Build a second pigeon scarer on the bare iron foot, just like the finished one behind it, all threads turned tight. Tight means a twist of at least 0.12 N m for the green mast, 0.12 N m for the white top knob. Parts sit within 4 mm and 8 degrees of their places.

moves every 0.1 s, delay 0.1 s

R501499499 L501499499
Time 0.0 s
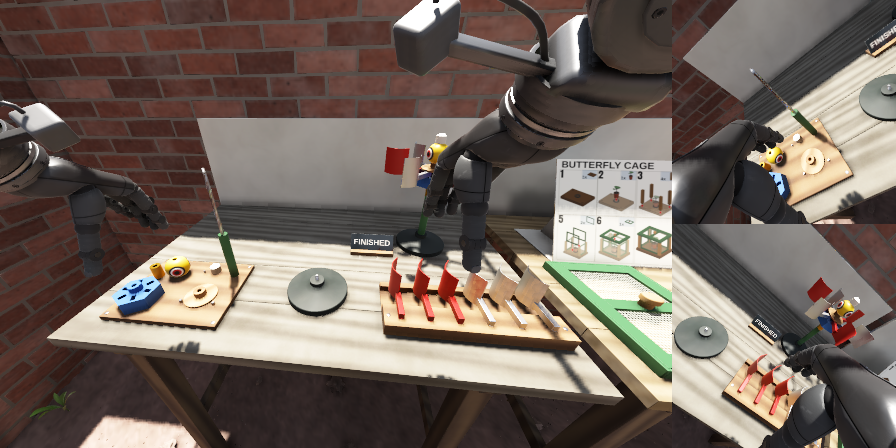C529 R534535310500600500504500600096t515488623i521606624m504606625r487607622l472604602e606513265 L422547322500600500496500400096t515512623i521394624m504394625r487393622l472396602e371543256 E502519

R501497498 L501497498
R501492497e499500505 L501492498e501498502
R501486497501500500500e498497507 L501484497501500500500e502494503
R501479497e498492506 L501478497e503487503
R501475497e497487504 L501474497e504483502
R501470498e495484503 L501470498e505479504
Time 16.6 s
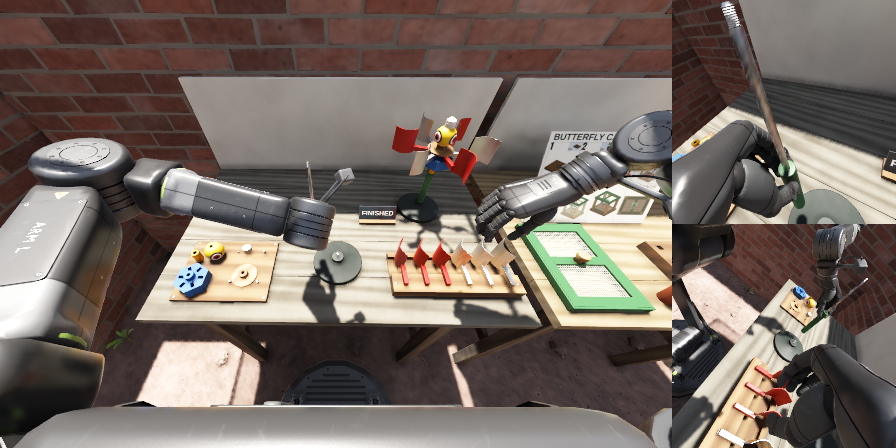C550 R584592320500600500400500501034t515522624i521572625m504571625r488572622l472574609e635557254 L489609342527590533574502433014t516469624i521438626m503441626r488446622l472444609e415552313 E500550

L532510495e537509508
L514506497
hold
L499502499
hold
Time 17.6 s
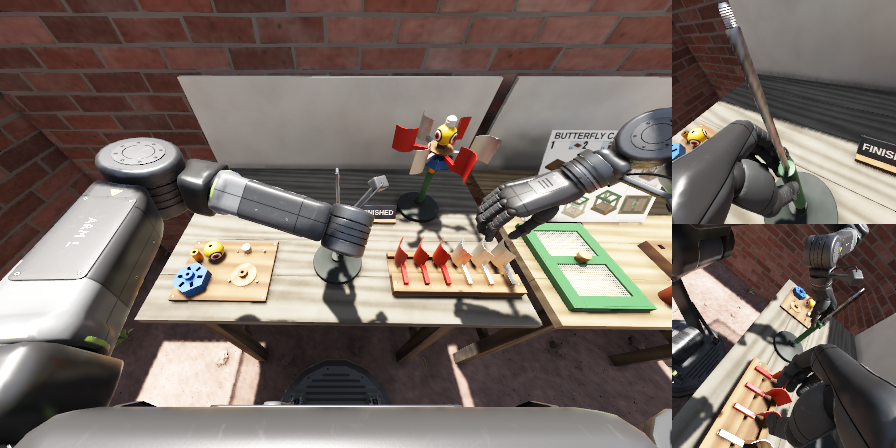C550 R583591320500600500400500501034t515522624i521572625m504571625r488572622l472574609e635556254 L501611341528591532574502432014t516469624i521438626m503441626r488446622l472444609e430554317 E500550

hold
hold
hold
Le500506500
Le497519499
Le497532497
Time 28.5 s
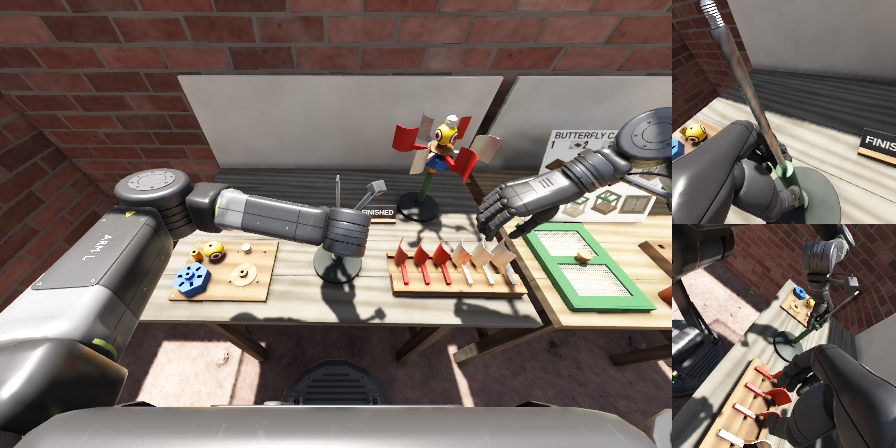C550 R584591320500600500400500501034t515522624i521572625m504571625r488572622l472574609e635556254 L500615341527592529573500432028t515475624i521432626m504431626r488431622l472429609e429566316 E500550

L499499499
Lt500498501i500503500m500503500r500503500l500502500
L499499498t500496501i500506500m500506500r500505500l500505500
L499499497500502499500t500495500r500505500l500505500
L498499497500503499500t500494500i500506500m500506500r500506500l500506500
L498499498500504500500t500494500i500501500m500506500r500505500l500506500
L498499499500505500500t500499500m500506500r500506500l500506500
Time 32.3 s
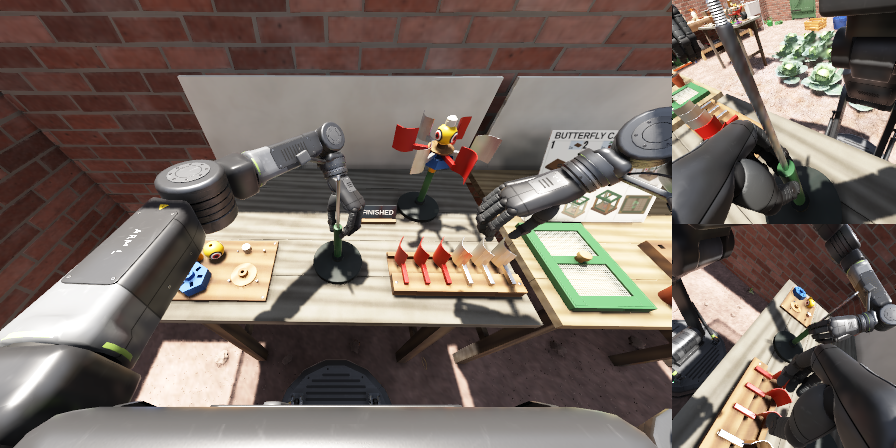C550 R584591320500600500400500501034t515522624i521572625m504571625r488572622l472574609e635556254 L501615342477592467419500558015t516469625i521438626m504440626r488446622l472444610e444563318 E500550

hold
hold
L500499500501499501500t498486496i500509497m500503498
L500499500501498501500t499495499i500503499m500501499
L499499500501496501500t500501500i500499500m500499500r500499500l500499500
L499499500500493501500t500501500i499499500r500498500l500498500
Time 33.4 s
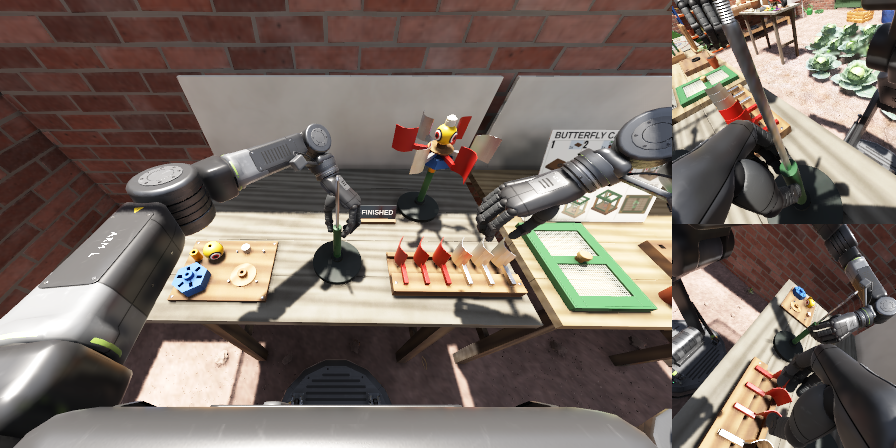C550 R583591320500600500400500501034t515522624i521572625m504571625r488572622l472574609e635556254 L501615342487592462404499529023t516473625i521434626m504436626r488441622l472439610e430564316 E500550

L493498497501440499500m500498500r500493500l501493500e434485477
L496498497501449499500e450477479
L498498497500460499500i500501500e469471486
L499499498500468499500
L498499499500471500500
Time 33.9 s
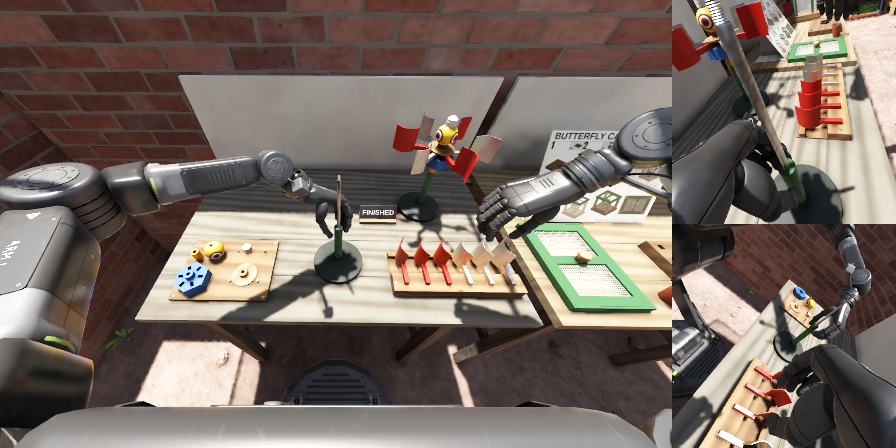C550 R584591320500600500400500501034t515522624i521572625m504571625r488572622l472574609e636556254 L500615342520592466415499447029t515475624i521431625m504431625r488431622l473429610e404557308 E500550

Re500500500 L497499497500473500500e494474496
L497498496499472500500e493490496
Re500500500 L497499496499471499500e493504496
L498499498500470499500
L499499498501470500500
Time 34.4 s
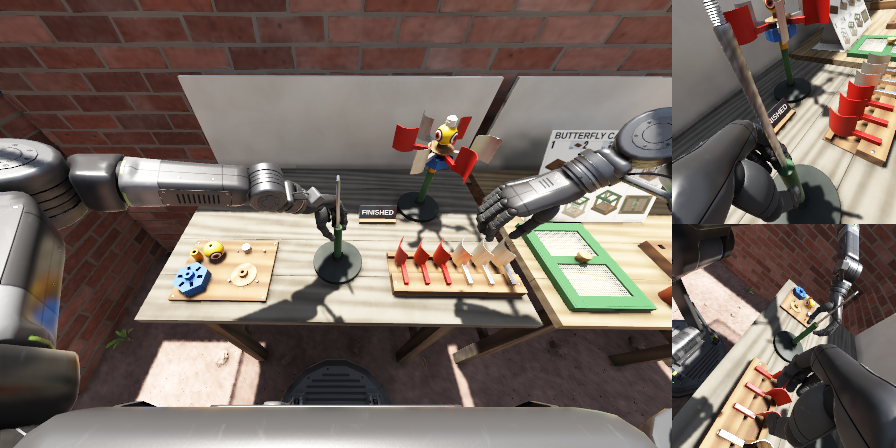C550 R584591320500600500400500501034t515522624i521572625m504571625r488572622l472574609e635556254 L500615341533592478447499415028t515475624i521432625m504431625r488431622l473429610e399548305 E500550

L499499497501465500500
L499499496500455500500e519521511
L500499496500445499500e536522519
L501498496501438500500e557521526
L502498495501438500500e568520526
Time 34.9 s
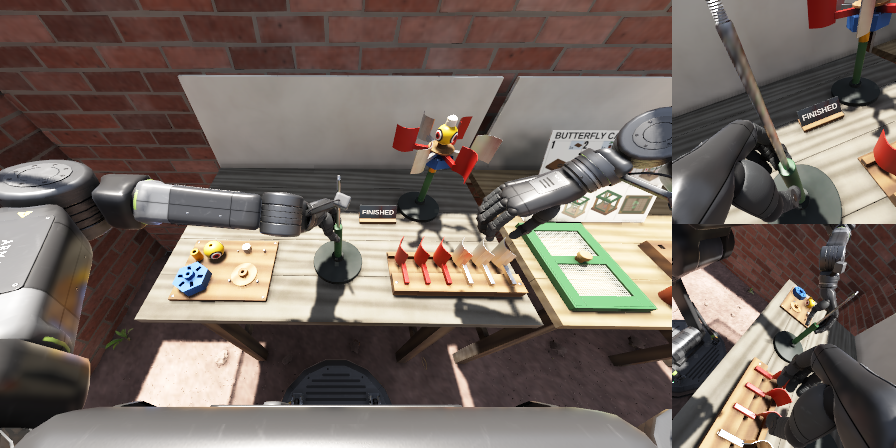C550 R584590320500600500400500501034t515522624i521572625m504571625r488572622l472574609e636556254 L500615341540592502508499400028t515475624i521432625m504431625r488431622l473429610e405557308 E500550

L502499495501448501500
L501500496500462501500
L500500497499479501500
L498499498
hold
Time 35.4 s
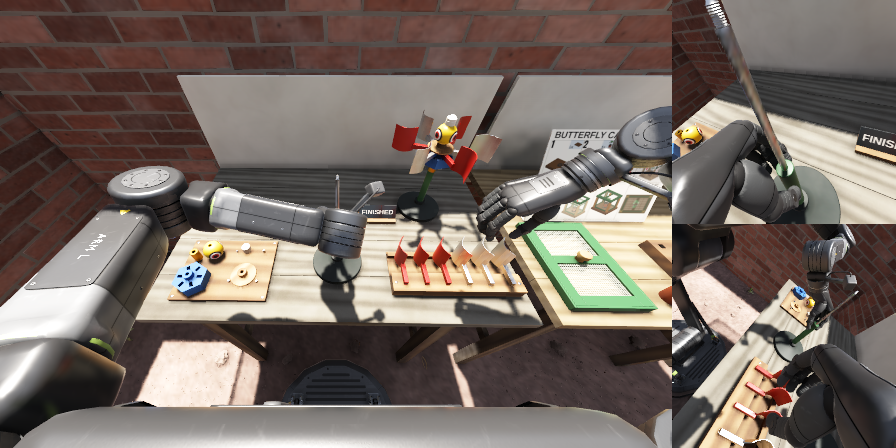C550 R583590320500600500400500501034t515522624i521572625m504571625r488572622l472574609e635556254 L500614340528592529573500431028t515475624i521432625m504431625r488431622l473429610e427565316 E500550

hold
L500500499500501500500i500501500m500501500r500501500l500501500
L501500499500502500500t500496500i500505500m500505500r500505500l500504500
L500499500500503500500
L498499500500504500500i500505500m500505500r500505500l500505500
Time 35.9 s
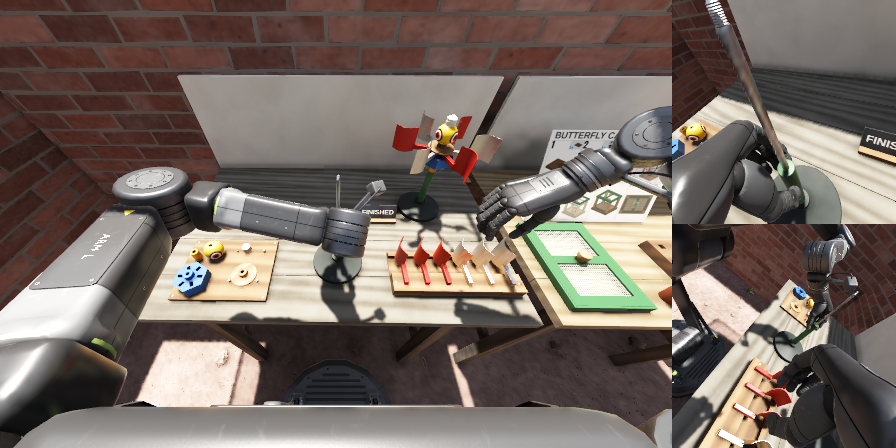C550 R584590320500600500400500501034t515522624i521572625m504571625r488572622l472574609e635556254 L500615340528592529573499432026t515474624i521433625m504433625r488432622l473430610e428565316 E500550

L498499499500506500500t499497501i500501500m500505500r500505500l500505500
L498499499500508500500i500499500m500505500r500505500l500506500
L498499500500515500500t500496500m500505500r500505500l500506500e483492497
L498499501500524499500m500501500r500504500
L497499502500540499500t500493498i500504499m501501499r500503500l500503500e453485486
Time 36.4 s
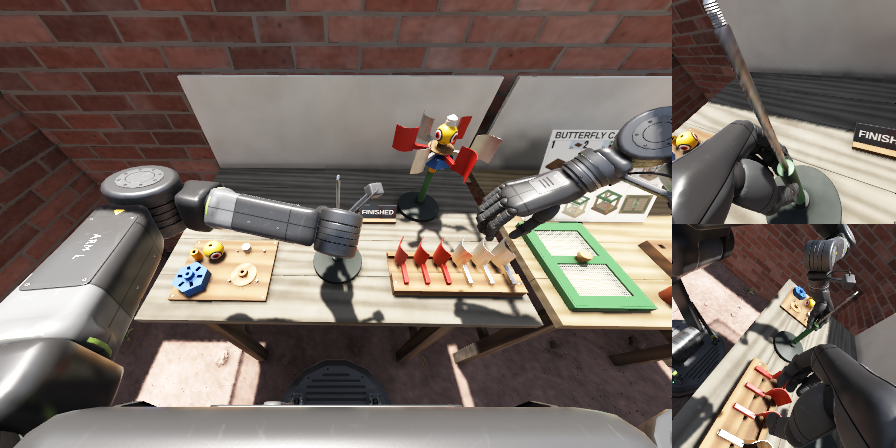C550 R584590320500600500400500501034t515522624i521572625m504571625r488572622l472574609e635556254 L500615340530592525564500423018t515470625i521435626m504440626r488441622l473439610e424564315 E500550

L497500503500553499500t500488496i500507498m501503498e442481479
L497499504500559500500t501483494i500510497m501505497
L498499503500558500500m500506498
L499499503500549499500e475477486
L499499502500538499500e489472494
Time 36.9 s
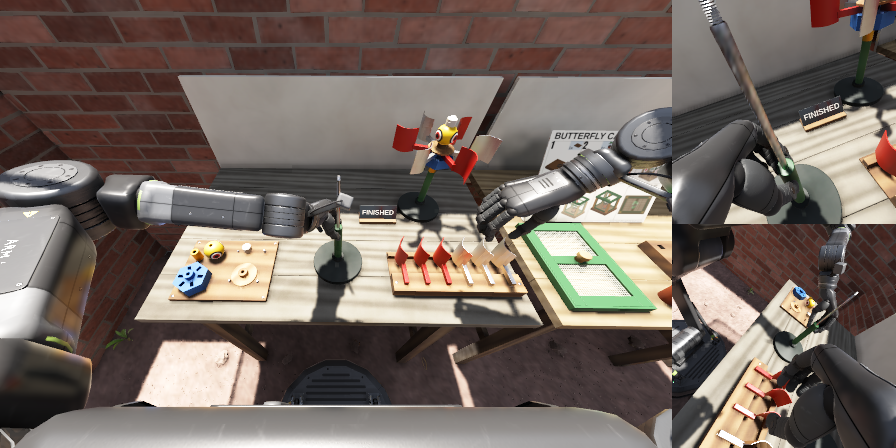C550 R584591320500600500400500501034t515522624i521572625m504571625r488572622l472574609e636556254 L500615341539592495491499400015t516467624i522437625m504439625r488444622l473442610e402556307 E500550

L500499502500529499500
L500499501500525499500e506475502
L500499501500524499500
L500499502500525500500t500486496i499508498e507495504
L500499502500526500500t500485496i499509498e502521503
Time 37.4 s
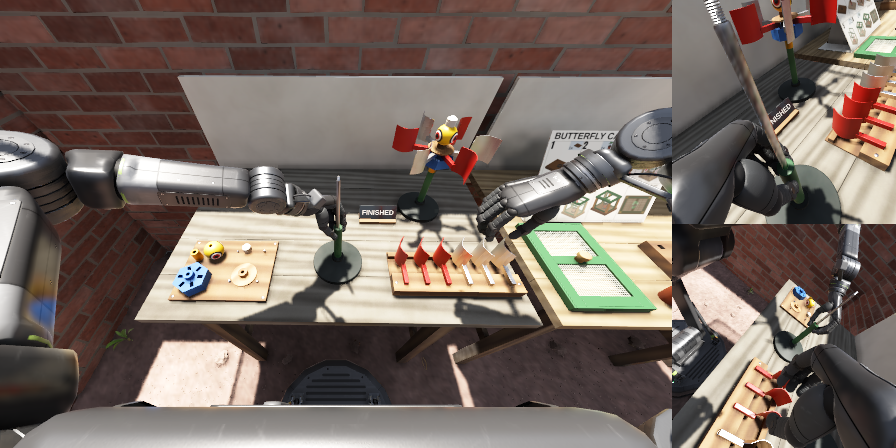C550 R584591320500600500400500501034t515522624i521572625m504571625r488572622l472574609e636556254 L500615341533592477444499417015t516468624i522437625m503439626r488444622l473442610e401545306 E500550

L500498501500527500500t500487496i499508498m501505498e502541503
L500499501500528499500t500484495e505548503
L500499501500529499500t500483494i499509497e512542505
L501499501500535500500t500489496i499506498m500504498
L502499501500545500500t500488496
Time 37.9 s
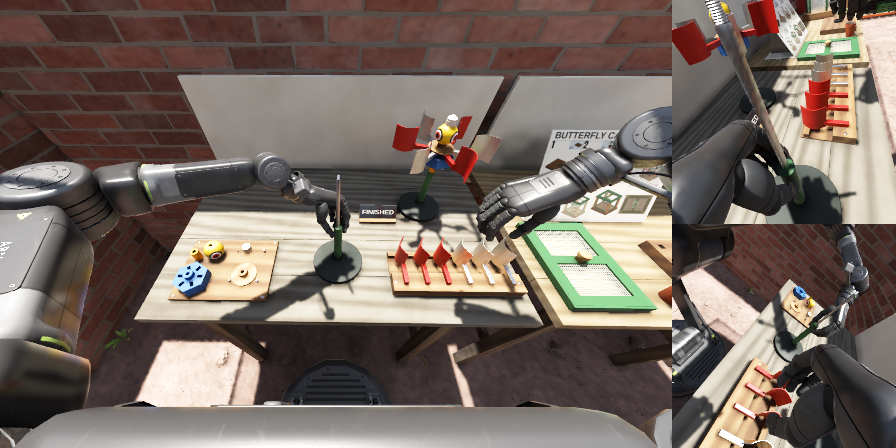C550 R584590320500600500400500501034t515522624i521572625m504571625r488572622l472574609e636556254 L500615341520592465414499448015t516468624i521437626m504440625r488444622l473442610e403559307 E500550

L504499500500555500500t500486496i500509498m500506498
L504499500500562499500t500484495i500510497
L504499499500561500500e584498519
L503498498500550500500e574493512
L502498498500536500500
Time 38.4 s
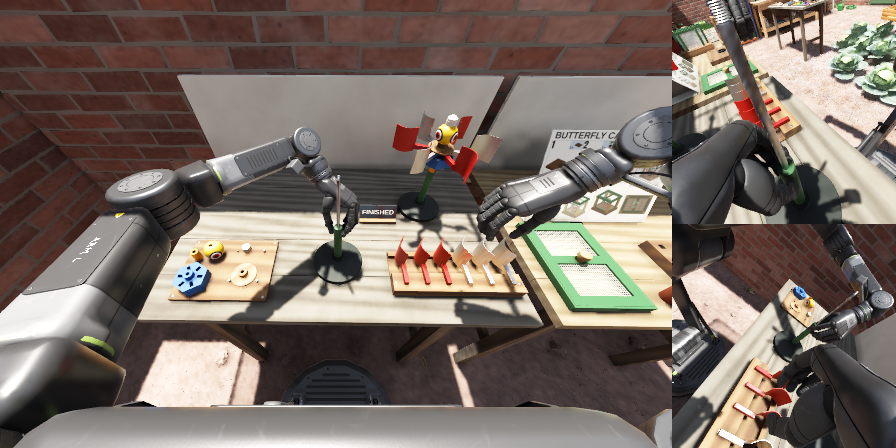C550 R584590320500600500400500501034t515522624i521572625m504571625r488572622l472574609e635556254 L501615342488591461404500529015t516468624i521437626m504440625r488444622l473442610e430566316 E500550

L500498498501519500500
hold
hold
Lt499488497i499507498m501504498
L499498499500500501500t499489497i499506498
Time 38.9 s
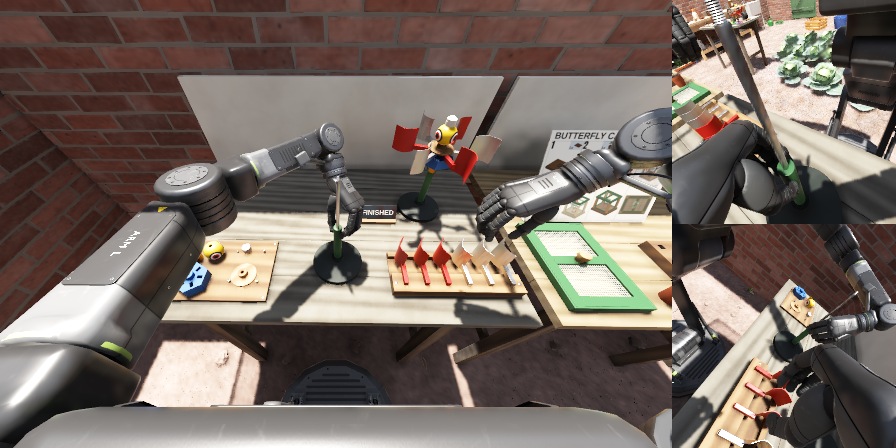C550 R583591320500600500400500501034t515522624i521572625m504571625r488572622l472574609e635556254 L501615341477592467419500558015t515468624i521437626m503440626r488444622l473442610e443565317 E500550

hold
Lt500493498i500504499m500503499
L499499499500499500500t500499500i500501500m500501500
L499499499500498500500t500501500i500499500m500499500r500499500l500499500
L498499499500496500500t500501500i500499500m500498500r500498500l500498500
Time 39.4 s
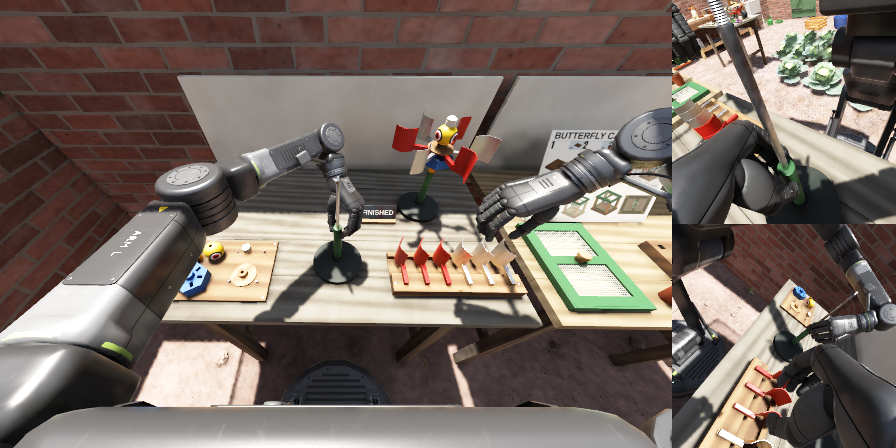C550 R583591320500600500400500501034t515522624i521572625m504571625r488572622l472574609e635556254 L501615341476591467419500558016t515469625i521436626m504440626r488444622l473442610e444564317 E500550

L498499499500491500500t500502500i500498500m500497500r500497500l500497500
L497499500500482500500t500502500i500497500m500497500r500497500l500497500
L496499500501469500500t500505500i500495500m500494500r500491500l500492500e454501496
L494499500501453500500t500504500i500498500r500490500l501492500e433501490
L493499499500443500500l500492500e423499482
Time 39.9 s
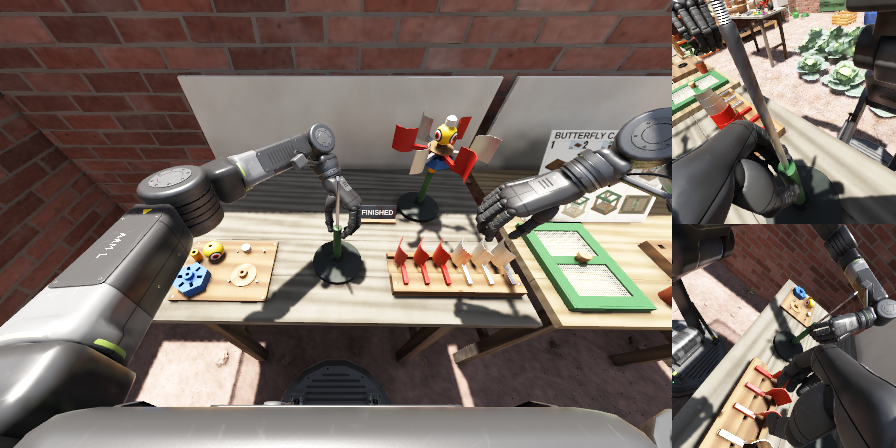C550 R583591320500600500400500501034t515522624i521572625m504571625r488572622l472574609e635556254 L501615342484592463408499539024t515473625i521432626m504435626r488439622l472437610e434565317 E500550

L493499498500439499500r500497500e425495476
L495499497500442499500e437483476
L497498497500452499500e455475481
L498498497500463499500
L498498498500469500500
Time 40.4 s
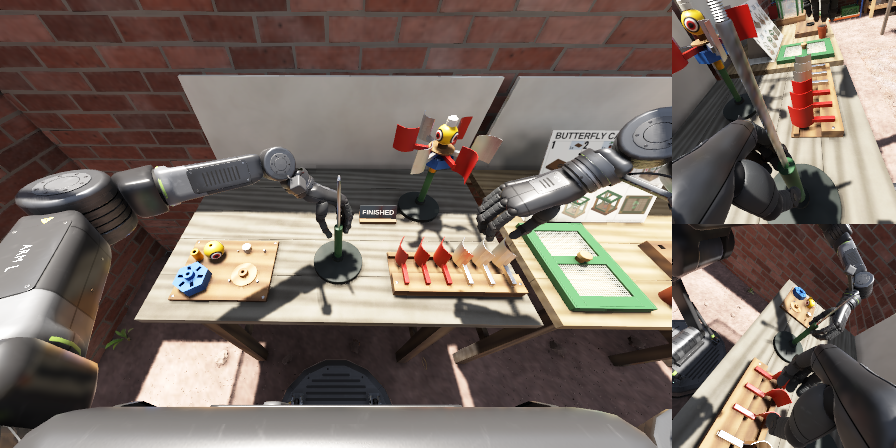C550 R584590320500600500400500501034t515522624i521572625m504571625r488572622l472574609e636556254 L500615341518592464412499453029t515475625i521432626m504432626r488431622l472429610e405560308 E500550

L498499498500471500500
L498499497500472500500t500499500e495470497
L497499497500472499500
L497499497500472499500
L498499497500472500500
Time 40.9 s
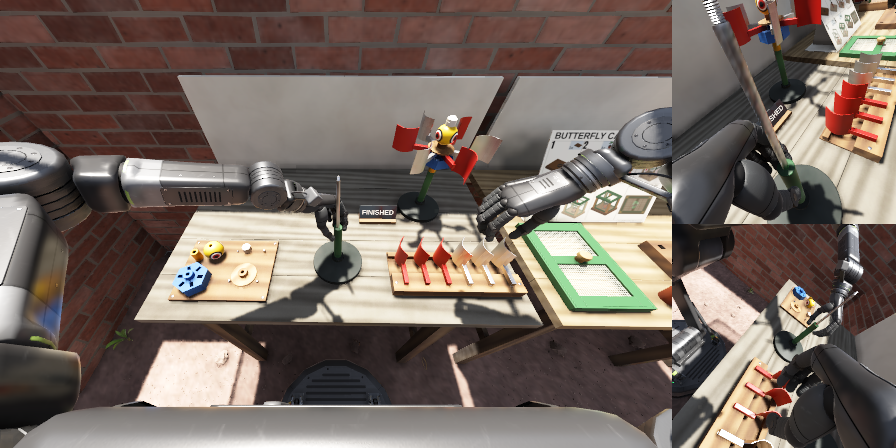C550 R584591320500600500400500501034t515522624i521572625m504571625r488572622l472574609e635556254 L500615341532592477442499418028t515475625i521432626m504432626r488431622l472429610e400548305 E500550

L499499498500471500500
L499499497500464500500e511520506
L500499496500453500500
L501498496501443500500e541520522
L502498496501437500500e561520527
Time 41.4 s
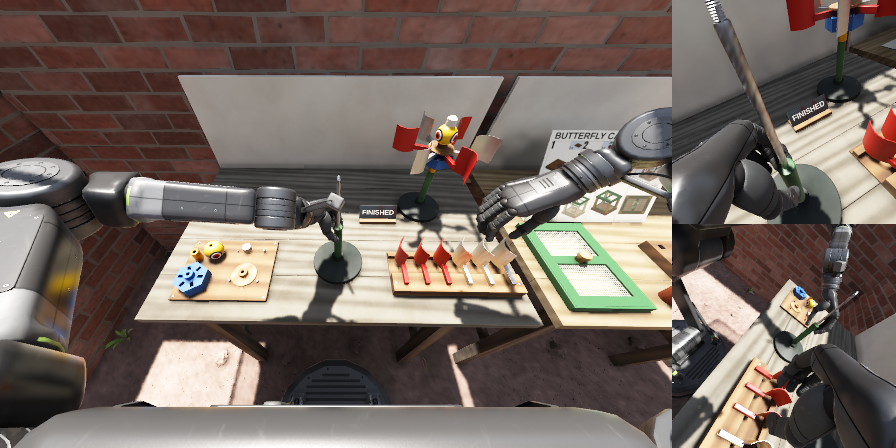C550 R584591320500600500400500501034t515522624i521572625m504571625r488572622l472574609e636556254 L500615340539592496493499400028t515474625i521432626m504432626r488431622l472429610e402556307 E500550

L502498495501440500500e567519524
L502499495500450500500e561517517
L500499497500466501500
L499500498500482501500
hold
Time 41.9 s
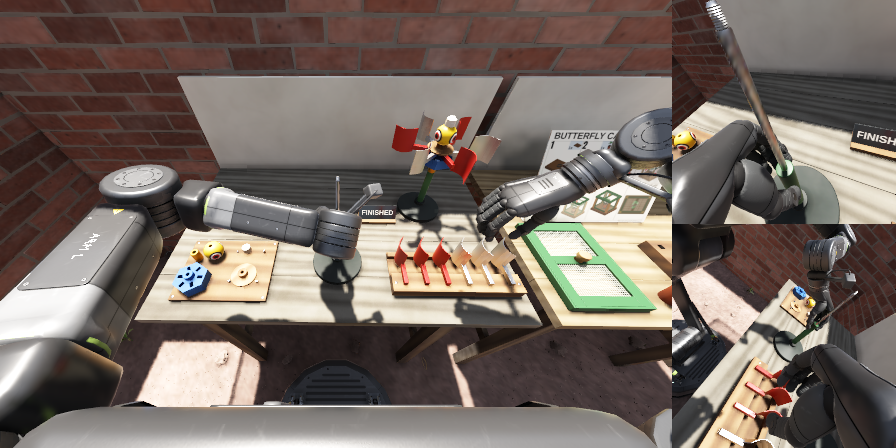C550 R584591320500600500400500501034t515522624i521572625m504571625r488572622l472574609e635556254 L500615340530591528570499428028t515474625i521432626m504432626r488431622l472429610e426564316 E500550

hold
L499500499
hold
hold
L499499499500501500500t500494500i500507500m500506500r500505500l500505500
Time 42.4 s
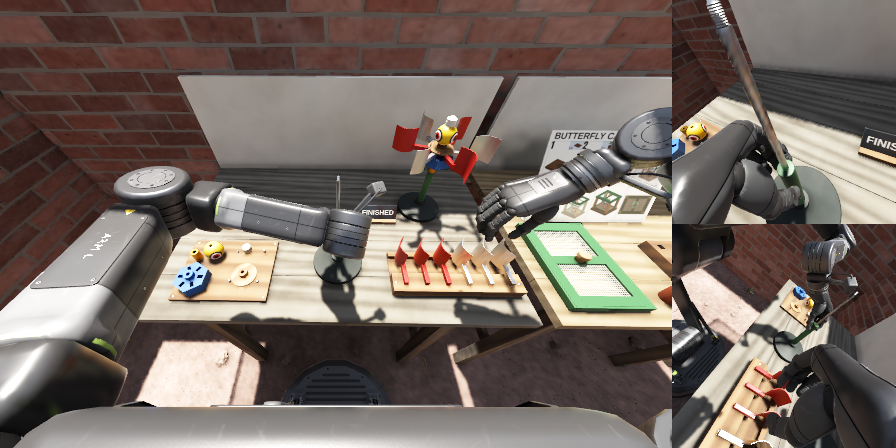C550 R583591320500600500400500501034t515522624i521572625m504571625r488572622l472574609e635556254 L500615340527592530574500432028t515474625i521432626m504432626r488431622l472429610e429565316 E500550

L498499499500502500500
L498499500500503500500t500494500i500507500m500506500r500505500l500505499
L498499500500504500500t500494499i500502499m500506499r500505500l500506499
L499499499500506500500t500499499m500506499r500505500l500506500
L499499499500508499500t500494498i500506498m500501499r500508500l500508500
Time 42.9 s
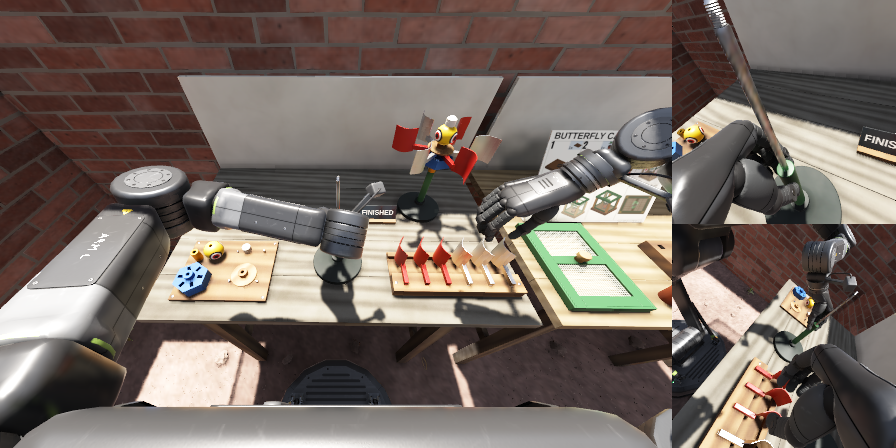C550 R584591320500600500400500501034t515522624i521572625m504571625r488572622l472574609e635556254 L500615340528592528571500430017t515470625i521437626m504439626r488437622l472436609e428565316 E500550

L498499500500515499500t501487497i499510498m501501499
L498499501500524500500t501486496m501502499e472490494
L497499502500540500500
L497500503500553500500m500503499e441482479
L497500503500559500500t501486496i500510497m500504498
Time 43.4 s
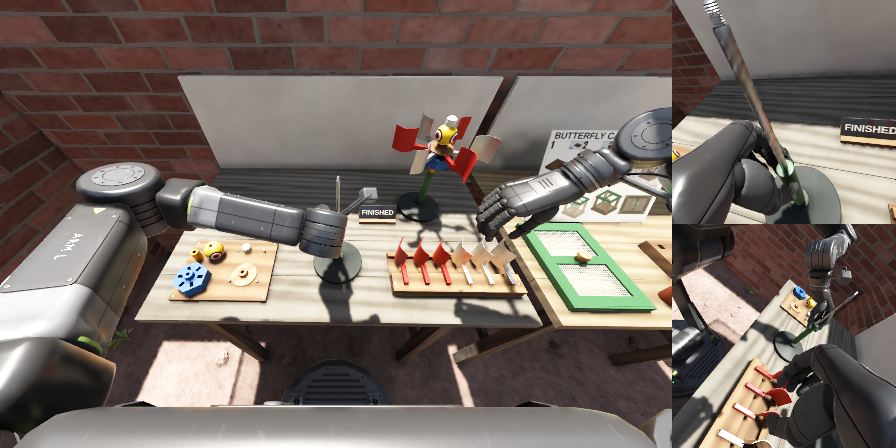C550 R583591320500600500400500501034t515522624i521572625m504571625r488572622l472574609e635556254 L500615341535592518547500412015t515468624i521438626m504439625r488445622l472444609e417561314 E500550

L498500503500559500500t501484495i500511496e455476478
L499500503499549499500t501483494i499512496m500504498
Re500501500 L499499502499538499500e490470494
L500499501500528499500
L499499501500525500500
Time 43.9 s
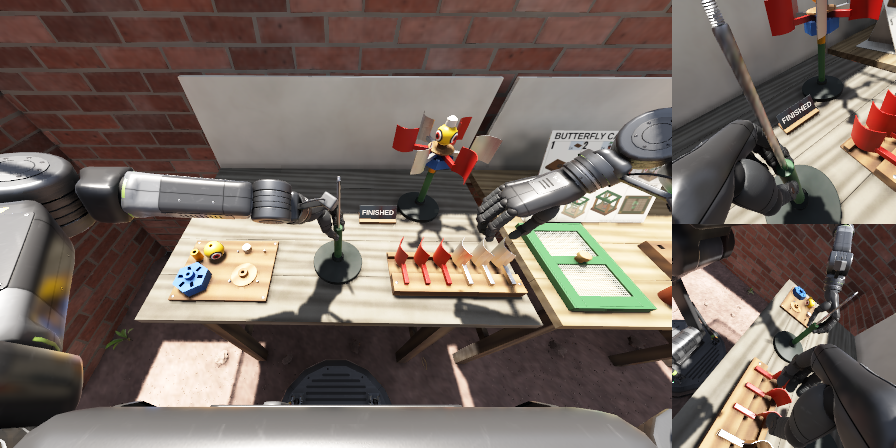C550 R584591320500600500400500501034t515522624i521572625m504571625r488572622l472574609e636556254 L500615341537592485465499406015t515468624i521438626m504439625r488445622l472444609e399551305 E500550

L499500501500524500500
L499499502500524500500
L500499502500525500500e502517503
L501499502500527500500e500538502
L500499501500528500500e504549503
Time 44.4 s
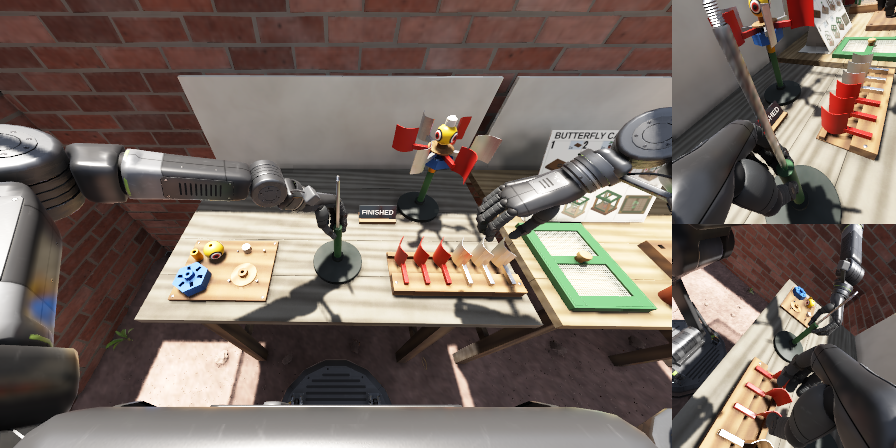C550 R584591320500600500400500501034t515522624i521572625m504571625r488572622l472574609e635556254 L500615341529592472432499427015t515468624i521438626m504439625r488445622l472444609e402545307 E500550

L500499501500529500500
L501499501500535500500
L502499501500544500500
L503499501500554500500
L503499500499560500500
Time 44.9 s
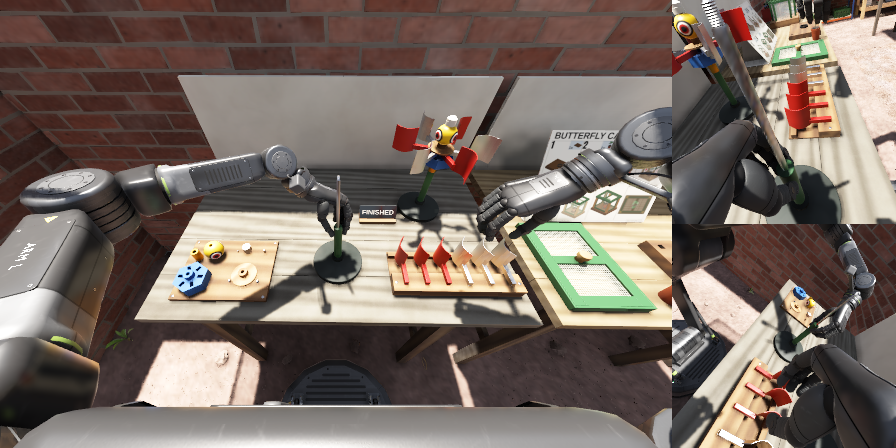C550 R584591320500600500400500501034t515522624i521572625m504571625r488572622l472574609e636556254 L501615342511592462404499471015t515468624i521438626m504439625r488445622l472444609e409562310 E500550

L504499499499561500500
L503499498499552500500
L502498498500539500500
L500498498500522501500
hold
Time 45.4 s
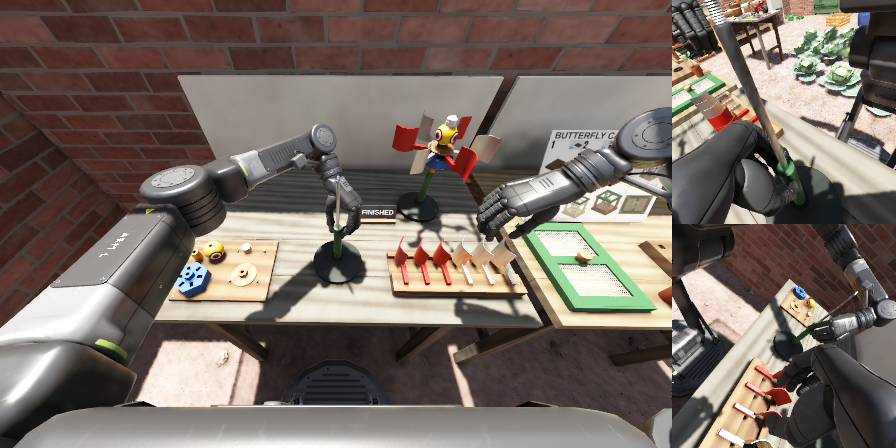C550 R584591320500600500400500501034t515522624i521572625m504571625r488572622l472574609e635556254 L501615341480592466414500552015t516468624i521438626m504440625r488445622l472444609e440565317 E500550

L499498499500502501500
hold
Lt500485496
L499499499t500493498i500505498m500502499
L499499499500499501500t500501500i500499500m500499500e500496500
L499499499500497501500r500499500l500499500
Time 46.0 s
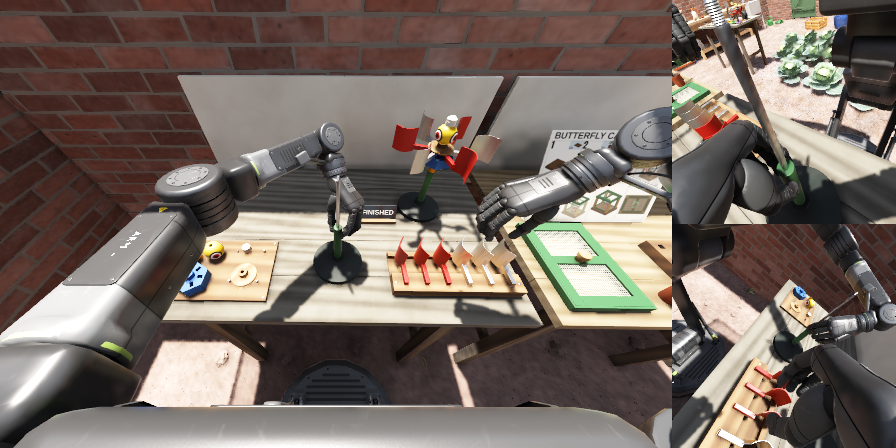C550 R583591320500600500400500501034t515522624i521572625m504571625r488572622l472574609e635556254 L501615342477592467419500558015t515468624i521438626m504439625r488445622l472444609e444565318 E500550

L499499499500495501500t500501500i500498500m500498500r500498500l500498500
L498499499500488500500t500502500i500498500m500498500r500497500l500497500
L497499500500478500500t500504500i500496500m500496500r500495500l500495500
L495499500500462500500t500506499i500495499m500495500r500491500l499489500
L493499499500448500500t500503500i500497499r500491500l499489500e427501486
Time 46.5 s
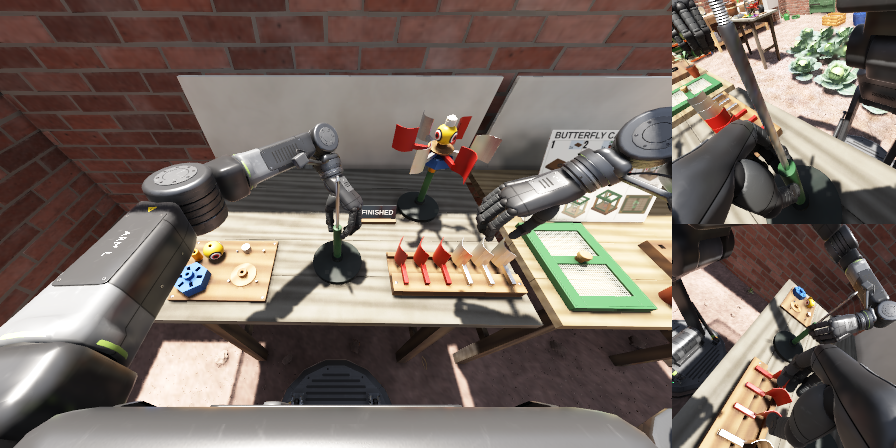C550 R583591320500600500400500501034t515522624i521572625m504571625r488572622l472574609e635556254 L501615342481592464411499545022t516472624i521434626m504436625r488442622l472440609e437565317 E500550

L492499498500440500500m500497500r500492500l501492500e420495479
L493498498500441500500l501497500e431488477
L496498497500447499500i500501500e447481479
L498498497501458499500e465474485
L498499497501466499500
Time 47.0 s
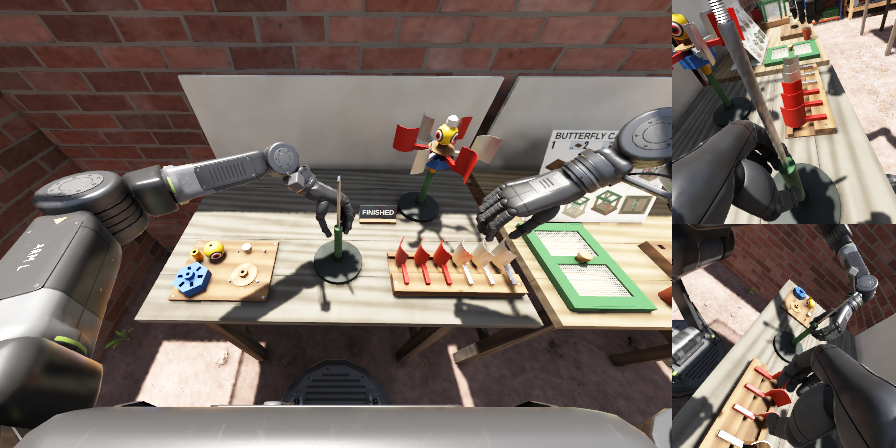C550 R584590320500600500400500501034t515522624i521572625m504571625r488572622l472574609e636556254 L500615342514592463408498462029t515475624i521431625m504432625r487432622l472429609e407562309 E500550

L498499498500471500500
L497499498500472500500e493472496
L497499497500473500500e498471498
L497499496500473499500
L498499496499473499500
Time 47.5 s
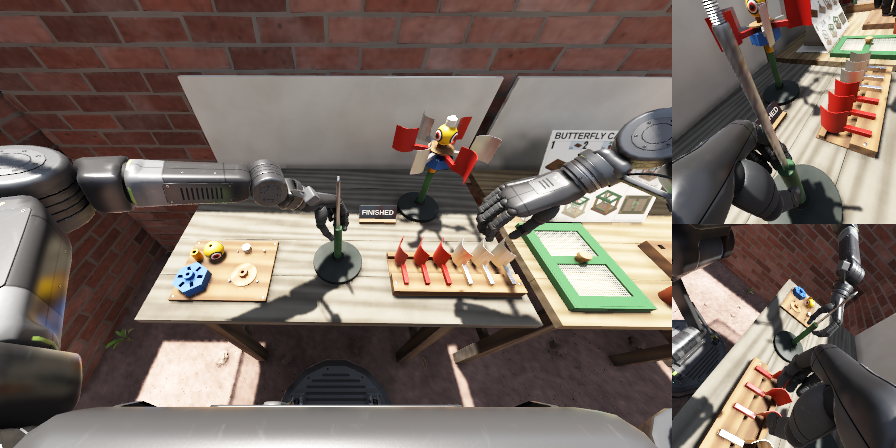C550 R584591320500600500400500501034t515522624i521572625m504571625r488572622l472574609e635556254 L500615341530592475437499422028t515475624i521432625m504432625r487431622l472429609e400549306 E500550

L499499498500472499500
L499499499500471500500
L499499498500463500500e509520506
L500499496500452500500
L501498495501443500500e543521522
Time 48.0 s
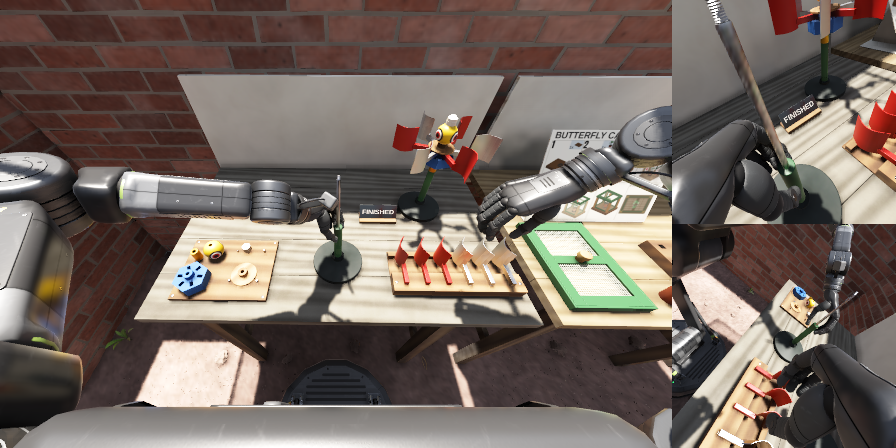C550 R584590320500600500400500501034t515522624i521572625m504571625r488572622l472574609e636556254 L500615341538592490478499402028t515475624i521432625m504432625r487431622l472429609e400553306 E500550

L502499495501437500500e563522527
L502498496501441500500e567518524
L502499496500451500500e561517517
L501499497500467501500e543513509
L499500497499483501500
